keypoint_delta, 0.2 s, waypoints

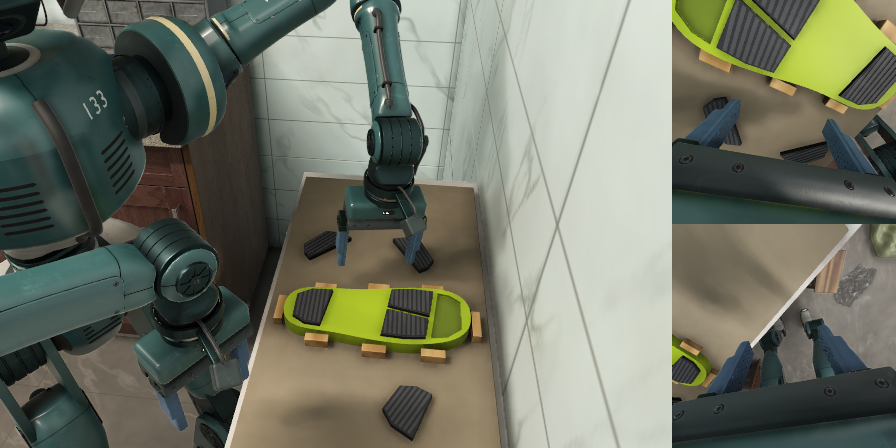R -147 561 373, 0 100 1, -68 1 -73, 77. L 59 603 645, -8 100 2, -99 -8 -12, 98. Base. Camera 683, 0 64 77, 100 1 0

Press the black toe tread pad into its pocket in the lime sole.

R500500500 L467502531490497488485498560 B500500500
